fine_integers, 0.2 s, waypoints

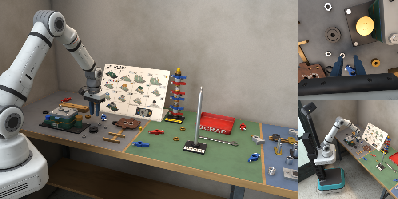R 546 223 871, 0 1 -100, -35 94 1, 28. Base. Camera -112 -967 1459, 62 70 -35, 76 -65 3
54570,22273,87107,5505,-30893,-109,2774,0,0,0

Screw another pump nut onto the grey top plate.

55967,21043,85681,10423,-29674,-63,2773,1,0,0
